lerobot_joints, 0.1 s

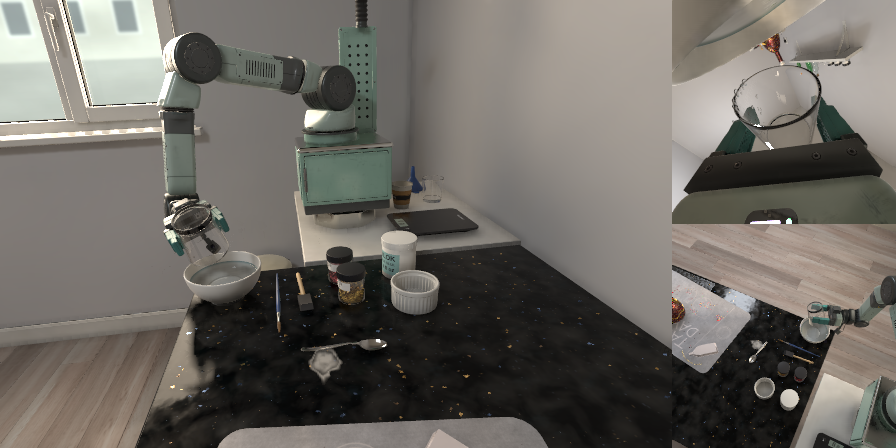R joints 61 72 1 100 99 90 -156, 429 -330 150, 93 36 4, -36 89 29, 78. Camera 1116 -165 416, -93 12 -36, 14 99 -4
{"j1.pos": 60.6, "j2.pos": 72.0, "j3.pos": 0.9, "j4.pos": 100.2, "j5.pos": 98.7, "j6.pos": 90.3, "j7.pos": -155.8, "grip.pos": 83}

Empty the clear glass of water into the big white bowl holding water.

{"j1.pos": 60.6, "j2.pos": 71.9, "j3.pos": 1.0, "j4.pos": 100.2, "j5.pos": 98.8, "j6.pos": 90.3, "j7.pos": -155.6, "grip.pos": 73}
